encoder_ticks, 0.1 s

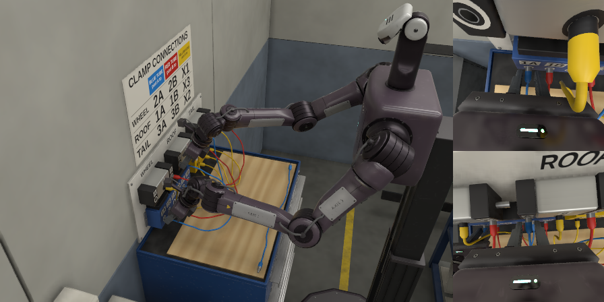R joints 57 -12 -35 49 -25 -77 61, 709 67 206, 50 -2 -87, -1 -100 1, 24. L joints 32 16 -16 68 -28 -57 40, 711 228 84, 58 -1 -82, -2 -100 -1, 24. Torso joints 945. Base. Camera 232 1131 1085, 23 -78 -58, -96 -29 0
2700,1909,1651,2603,1761,1170,2746,24,2413,2231,1868,2825,1728,1398,2505,24,945,0,0,2048

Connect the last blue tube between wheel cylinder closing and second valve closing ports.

2656,1922,1654,2693,1747,1117,2764,24,2368,2239,1888,2897,1710,1368,2523,24,945,0,0,2048
